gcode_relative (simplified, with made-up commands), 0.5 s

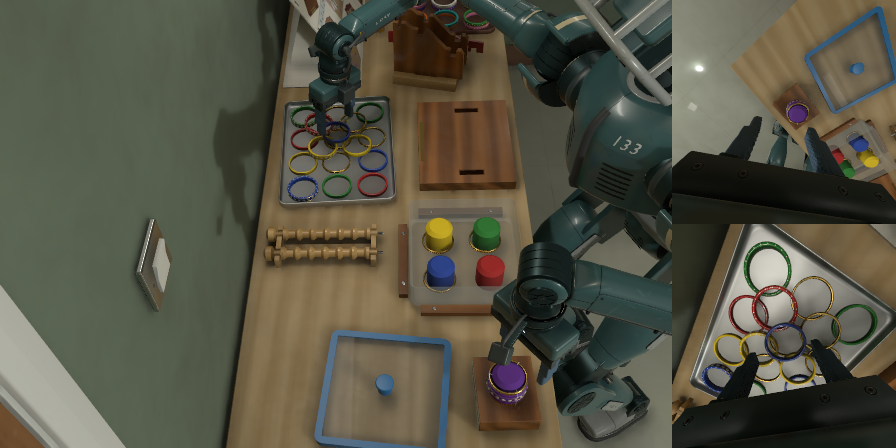R 454 -448 65, 8 0 -100, -92 -37 -7, 73. L 450 309 247, -1 0 -100, 25 -97 0, 60. Base. Camera 816 716 1209, -17 -60 -78, -92 37 -8

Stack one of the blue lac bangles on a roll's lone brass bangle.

T1 G91 G1 X-0.1 Y-1.5 Z0.5 A-0.3 B0.0 C0.1 S72.7
